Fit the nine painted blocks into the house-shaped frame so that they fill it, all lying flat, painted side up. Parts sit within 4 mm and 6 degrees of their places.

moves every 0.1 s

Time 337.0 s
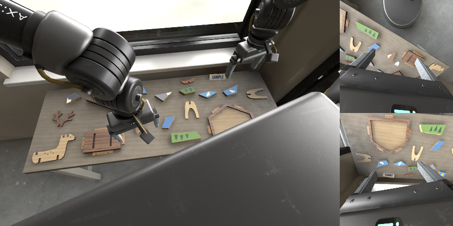C563 R568616358500600500409500457110e613512334 L476619295500600500410500457110e426514297

hold
B499500496
B498500487
B496500474
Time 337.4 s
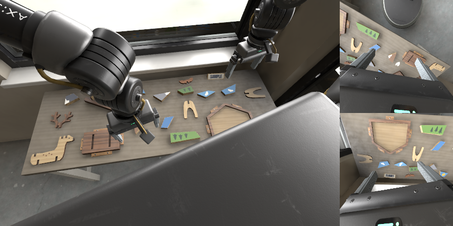C563 R568616358500600500409500457110e613512335 L476619294500600500410500457110e426514296

R502500499 B494500461
R503500498 B492500449
B491501438
L502499499 B490501430
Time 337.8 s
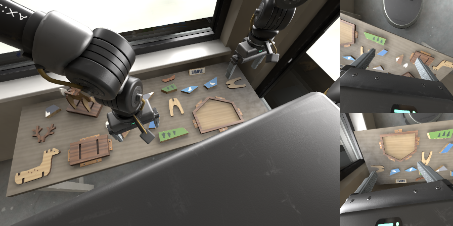C563 R568616358500600500409500457110e610512337 L476619295500600500410500457110e423514295

R501499499 B488501424
B488501422
L500500499 B488501421
B488501422
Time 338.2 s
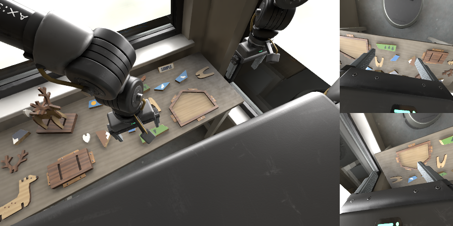C563 R569616358500600500409500457110e614512334 L476619295500600500410500457110e426514297

B488501427
R499500500 B489501432
B491501440
B493501450
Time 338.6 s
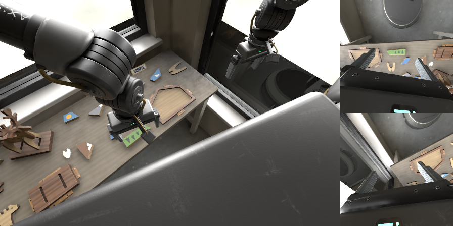C563 R568616358500600500410500457110e613512334 L476619295500600500410500457110e426514297

R498500500 L498500500 B494500462
R497500501 B496500476
B498500488
R497499501 B500500492
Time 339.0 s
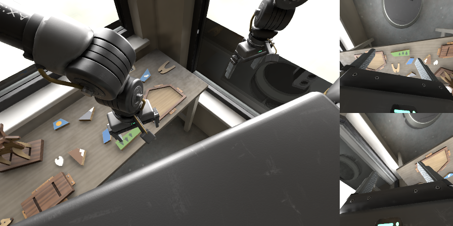C563 R568616358500600500409500457110e613512335 L476619295500600500410500457110e425514297

L498500500 B502500485
B504500472
B506500458
R504501499 B507500447
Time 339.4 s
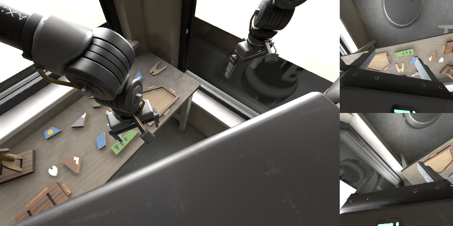C563 R568616358500600500409500458110e611512336 L476619295500600500410500457110e425514295

B508500438
L501500500 B509500430
B509500425
L500500500 B510499421
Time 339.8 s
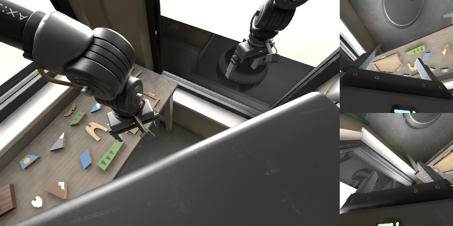C563 R569616358500600500409500457110e614512334 L476619295500600500410500457110e426514297

B510499419
R501500500 B510499421
B510499425
B509500430
